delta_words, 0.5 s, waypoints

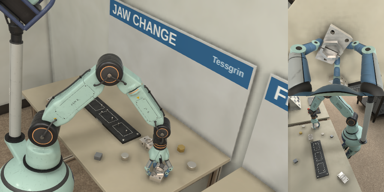R 142 1111 1142, 0 100 0, -91 0 42, 61, tips 0 -46 147, 28 21 145, -28 21 145. Base. Camera 1128, 4 53 85, 100 -7 0

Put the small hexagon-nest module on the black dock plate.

R up 34 cw 1 close 15t500521495i494484496m507484496 B500500500
